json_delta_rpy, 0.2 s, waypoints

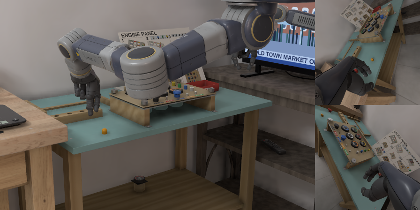R 516 -275 173, 0 0 -100, 87 50 0, 23, tips 15 27 124, 24 66 125, 6 66 126, -10 40 66, -21 39 59. L 472 423 129, 0 0 -100, -76 65 0, 22, tips 15 -28 125, 23 -65 125, 6 -65 125, -10 -40 66, -21 -39 60. Base. Camera -642 1024 500, 77 -58 -27, -60 -80 1

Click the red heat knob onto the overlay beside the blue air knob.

{"right": {"position": {"x": -1.5, "y": 0.0, "z": 0.7}, "grip": 0.25, "index": {"index_x": 0.0, "index_y": 0.1, "index_z": 0.0}, "middle": {"middle_x": 0.0, "middle_y": -0.1, "middle_z": 0.0}, "ring": {"ring_x": -0.1, "ring_y": 0.3, "ring_z": -0.2}, "little": {"little_x": 0.2, "little_y": 0.0, "little_z": 0.1}}, "left": {"position": {"x": -1.4, "y": 0.0, "z": 0.6}, "thumb": {"thumb_x": 0.1, "thumb_y": -0.2, "thumb_z": -0.3}, "index": {"index_x": 0.0, "index_y": 0.4, "index_z": 0.0}, "middle": {"middle_x": 0.0, "middle_y": -0.1, "middle_z": 0.0}, "ring": {"ring_x": 0.0, "ring_y": 0.0, "ring_z": 0.1}, "little": {"little_x": 0.3, "little_y": 0.0, "little_z": 0.2}}, "base": {"forward": 12.4, "left": 0.0, "turn_left": 0.0}}
